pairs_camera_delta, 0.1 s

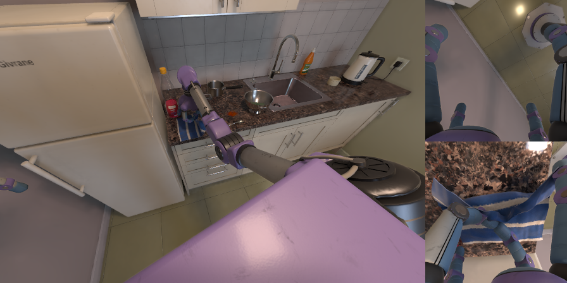R -121 -130 869, -1 66 75, -57 62 -54, 0, tips 0 -9 163, 121 0 176, 1 7 161, -116 0 177. L -563 151 304, 0 66 75, 87 -38 33, 195, tips 0 110 179, 110 0 179, 0 -110 179, -110 0 179. Camera 617, 0 -66 -75

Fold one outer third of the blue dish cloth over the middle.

R: position x=-5 y=+1 z=+1 rotation rx=+0.0 ry=-5.2 rz=-6.7 thumb thumb_x=+0 thumb_y=+16 thumb_z=-14 index index_x=+0 index_y=+0 index_z=+0 middle middle_x=-1 middle_y=-21 middle_z=-18 ring ring_x=+0 ring_y=+0 ring_z=+0 | L: position x=+0 y=+0 z=+0
